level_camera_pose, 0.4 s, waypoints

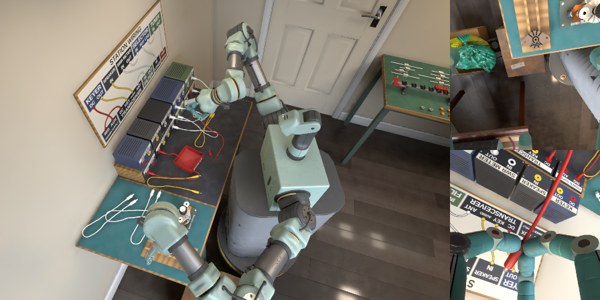R -95 807 735, -67 71 21, -32 -1 -95, 4, tips 0 -14 133, 5 4 132, -8 6 132. L -120 881 219, 0 100 0, -6 0 100, 142, tips 0 82 147, 71 -41 147, -71 -41 147. Base. Camera 1190, 4 83 56, 100 -5 0
R476702434433571521468499405004t500500500i500500500m500500500 L470720305500600500494500600142t500500500i500500500m500500500 B500500500

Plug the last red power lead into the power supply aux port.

R462738423447583516468498405000t500507496i494495495m506495495
